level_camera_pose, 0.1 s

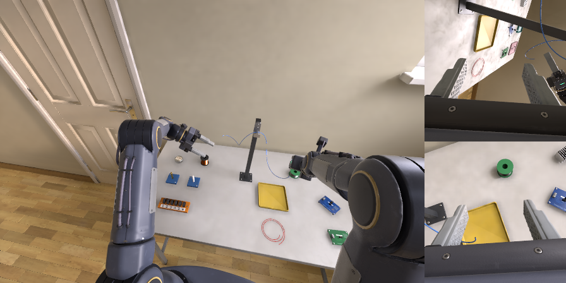R 356 527 430, 27 77 58, 91 0 -42, 70. L -23 560 568, 86 49 -15, 51 -86 5, 70. Base. Camera 1589, 0 67 74, 100 0 0
R589632358527577558591500458070 L494640392586549485551414505070 B500500500

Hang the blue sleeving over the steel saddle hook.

R598629350527577558590500457070 L488637383585550485551414505070
